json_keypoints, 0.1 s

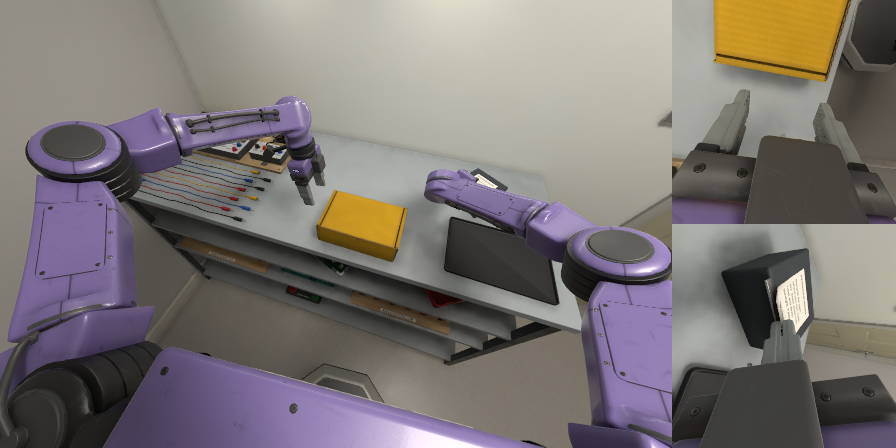R 742 -279 947, 63 -61 -49, 35 -34 87, 0. L 572 177 1002, -3 -17 -98, -99 13 0, 70. Base. Head 13 53. Camera 124 16 1476, 59 13 -80, 22 -98 0
{"right": {"points": [666.9, -206.7, 1005.9, 738.5, -275.9, 938.2, 745.6, -282.9, 955.8]}, "left": {"points": [574.6, 197.4, 1120.2, 527.0, 182.7, 1002.2, 616.2, 171.1, 1001.9]}, "base": [0.0, 0.0, 0.000], "head": [0.219, 0.925]}

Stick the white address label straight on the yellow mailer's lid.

{"right": {"points": [655.9, -196.2, 1037.7, 726.9, -265.1, 969.1, 734.1, -272.1, 986.5]}, "left": {"points": [573.8, 197.8, 1120.8, 526.2, 183.1, 1002.7, 615.5, 171.5, 1002.5]}, "head": [0.217, 0.923]}
